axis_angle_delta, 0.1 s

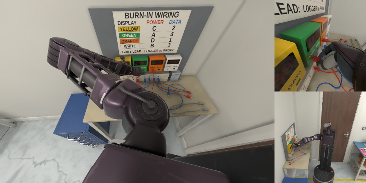R 183 -609 145, 17 -58 -80, -96 -28 0, 3, tips 9 30 104, 13 52 106, 5 38 52, -9 36 47, -18 36 43. Base. Head -78 52. Camera 63 -72 606, 13 -60 -79, -98 -21 0

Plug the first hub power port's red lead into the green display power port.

position: 0.8 -0.8 -0.2; rotation: -0.30 -0.41 0.86 1.0; gripper: 0.0; thumb: 0.8 2.9 -1.5; index: 0.7 -3.3 -1.8; middle: 0.0 0.0 0.0; ring: 0.0 0.0 0.0; little: 0.0 0.0 0.0
base: 0.0 0.0 0.0
